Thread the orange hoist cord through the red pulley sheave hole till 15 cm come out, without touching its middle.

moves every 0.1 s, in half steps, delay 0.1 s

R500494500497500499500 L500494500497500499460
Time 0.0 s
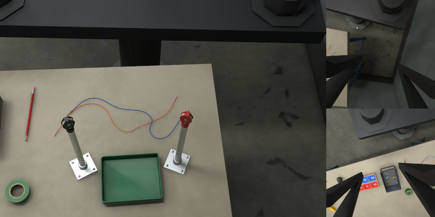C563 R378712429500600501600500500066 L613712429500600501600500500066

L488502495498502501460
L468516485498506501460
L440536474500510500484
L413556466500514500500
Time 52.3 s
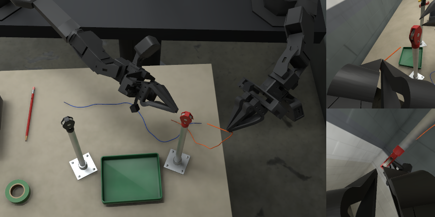C563 R519719357580485442546577544012 L547722342436544437468560574001

L557478475493488499500
L540476482494492501500
L521474489492496502500
L508470498492498502500
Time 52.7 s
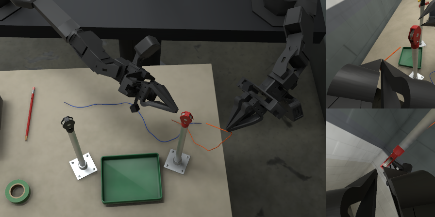C563 R519719357580485442546577544012 L546722343435543438469560574001

L501468502492498502500
L495460507
L488452513492496502500
L485450514492498502500
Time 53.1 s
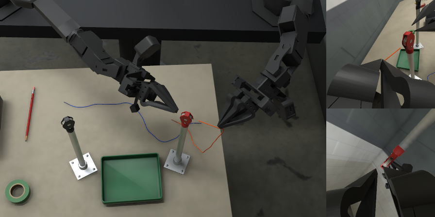C563 R519719357580485442546577544012 L541722345434544438470560574001

L486448516
L488448515
L489446514
hold
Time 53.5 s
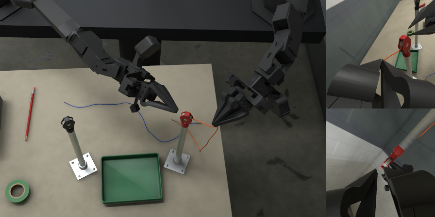C563 R519719357580485442546577544012 L539722346435544438470560574001

L495452512493500504500
hold
hold
hold
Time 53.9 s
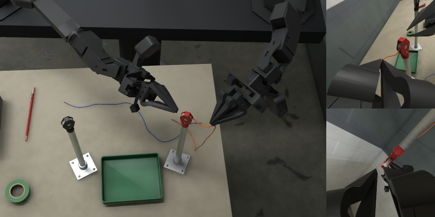C563 R519719357580485442546577544012 L538722346435544438470560574001

hold
hold
hold
hold
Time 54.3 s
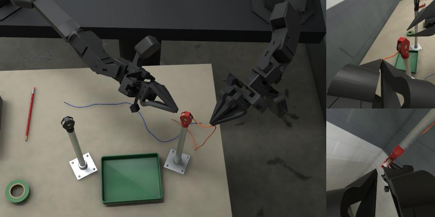C563 R519719357580485442546577544012 L538722346435544438470560574001

hold
hold
hold
hold
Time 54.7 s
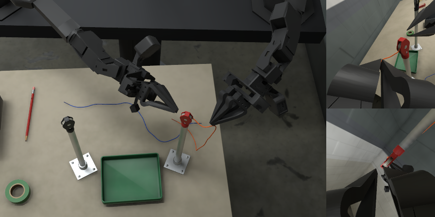C563 R519719357580485442546577544012 L538722346435544438470560574001

hold
hold
hold
hold
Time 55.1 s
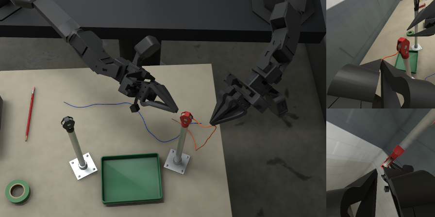C563 R519719357580485442546577544012 L538722346435544438470560574001

hold
hold
hold
hold
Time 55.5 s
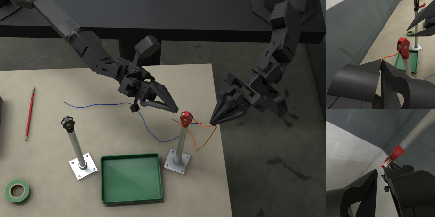C563 R519719357580485442546577544012 L538722346435544438470560574001

hold
hold
hold
hold
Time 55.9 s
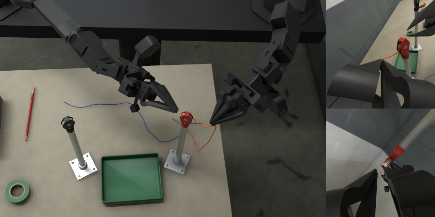C563 R519718357580485442546577544012 L538722346435544438470560574001

hold
hold
hold
hold
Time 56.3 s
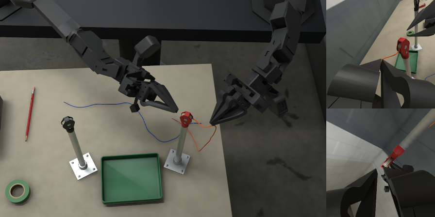C563 R519718357580485442546577544012 L538721346435544438470560574001

hold
hold
hold
hold
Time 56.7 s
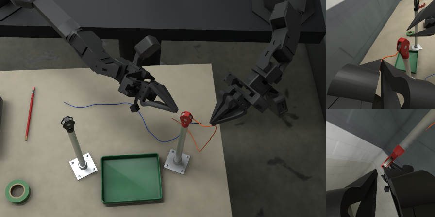C563 R519718357580485442546577544012 L538721346435544438470560574001

hold
hold
hold
R492444506
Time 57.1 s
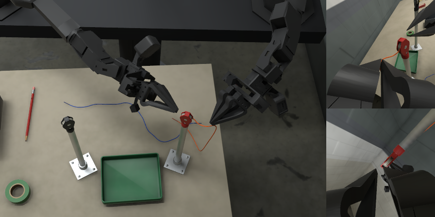C563 R519718357580485442546577544012 L538721346435544438470560574001

hold
hold
hold
hold
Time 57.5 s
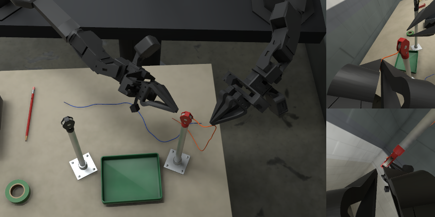C563 R519718357580485442546577544012 L538721346435544438470560574001

hold
hold
hold
hold
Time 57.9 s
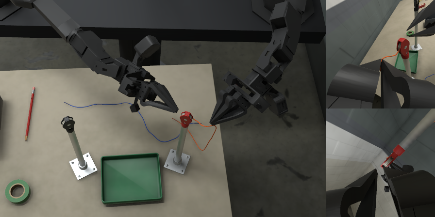C563 R519718357580485442546577544012 L538721346435544438470560574001

hold
hold
hold
hold
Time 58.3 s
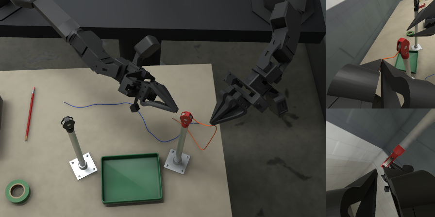C563 R519718357580485442546577544012 L538721346435544438470560574001

hold
hold
hold
hold
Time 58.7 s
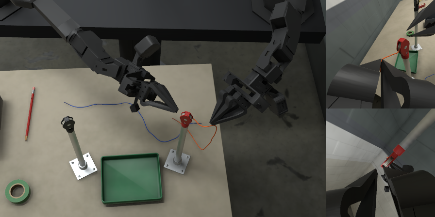C563 R519718357580485442546577544012 L538721346435544438470560574001

hold
hold
hold
hold
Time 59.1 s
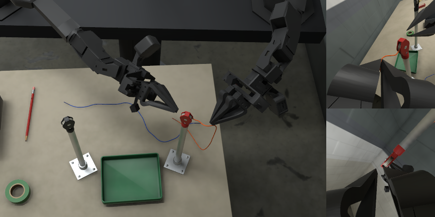C563 R519718357580485442546577544012 L538721346435544438470560574001

hold
hold
hold
hold
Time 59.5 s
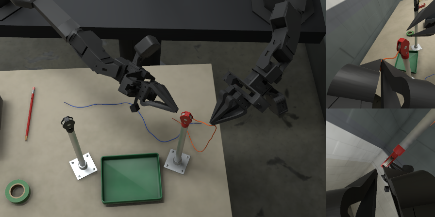C563 R519718357580485442546577544012 L538721346435544438470560574001

hold
hold
hold
hold
